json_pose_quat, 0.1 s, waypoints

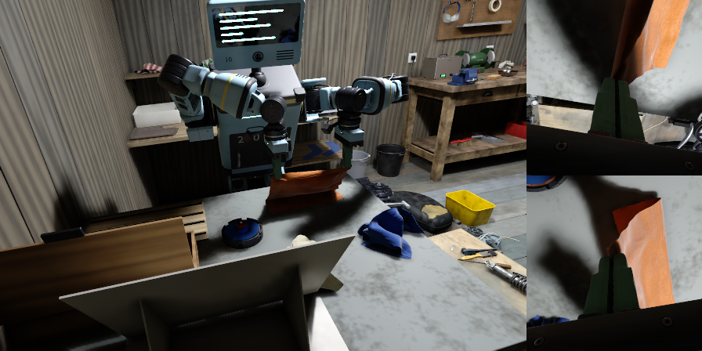R 486 -21 147, 0 0 -100, -100 -3 0, 2. L 484 215 150, -1 -1 -100, -100 -1 1, 2. Base. Camera 1360 -221 558, -90 16 -42, 20 98 -7
{"right": {"position": [0.486, -0.021, 0.147], "rotation": [0.000, -0.717, 0.698, -0.001], "gripper": 0.002}, "left": {"position": [0.484, 0.215, 0.150], "rotation": [0.005, 0.712, -0.702, -0.001], "gripper": 0.002}, "base": [0.000, 0.000, 0.000]}

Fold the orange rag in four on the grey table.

{"right": {"position": [0.493, -0.020, 0.176], "rotation": [0.002, -0.714, 0.700, -0.005], "gripper": 0.000}, "left": {"position": [0.491, 0.215, 0.179], "rotation": [0.004, 0.712, -0.702, -0.002], "gripper": 0.000}}
